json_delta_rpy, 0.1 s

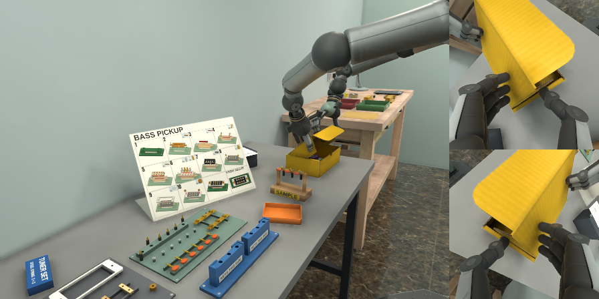R 569 -165 132, 3 57 -82, 73 55 41, 49, tips 0 -35 145, 23 32 146, 0 32 147, -23 32 146. L 576 31 134, -2 -57 -82, -69 60 -41, 49, tips 0 35 145, 23 -33 146, 0 -32 147, -23 -32 146. Base. Camera 111 1217 516, 57 -76 -31, -81 -59 -4

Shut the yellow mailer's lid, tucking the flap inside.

{"right": {"position": {"x": -3.9, "y": 0.2, "z": -5.2}, "grip": 0.41}, "left": {"position": {"x": -3.7, "y": 1.4, "z": -5.4}, "grip": 0.40}}
